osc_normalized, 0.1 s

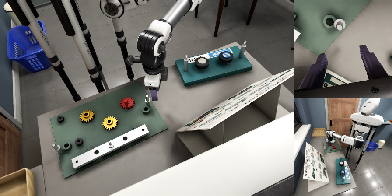R 548 -299 947, 0 1 -100, -24 97 1, 56. Camera 770 -746 1580, -31 51 -80, 91 39 -10

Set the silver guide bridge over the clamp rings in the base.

[-0.069, -0.163, -0.005, -0.011, -0.003, 0.111, -0.02]
